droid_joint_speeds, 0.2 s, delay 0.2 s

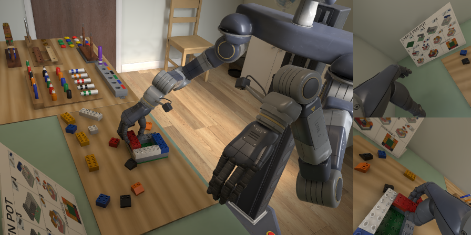R joints 71 45 -85 112 21 -83 46, 477 -271 64, 1 2 -100, 96 -30 0, 26, tips 15 25 124, 24 66 126, 6 66 125, -10 42 56, -22 42 51. L joints 20 66 -28 96 27 -116 22, 547 187 288, 0 0 -100, -100 0 0, 96, tips 15 12 123, 21 -106 124, 4 -106 125, -13 -107 122, -28 -104 102. Torso joints 514. Base. Camera 962 393 718, -61 -57 -55, -74 66 12

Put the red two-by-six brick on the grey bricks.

[0.00, 0.01, 0.02, -0.02, 0.02, 0.02, -0.02, 0.89, 0.000, 0.000, 0.000, 0.000, 0.000, 0.000, 0.000, 0.000, 0.000, 0.000, 0.000, 0.000, 0.000, 0.000, 0.000, 0.00, 0.00, 0.00, 0.00, 0.00, 0.00, 0.00, 0.00, 0.000, 0.000, 0.000, 0.000, 0.000, 0.000, 0.000, 0.000, 0.000, 0.000, 0.000, 0.000, 0.000, 0.000, 0.000, 0.000, 0.000, 0.000, 0.00]
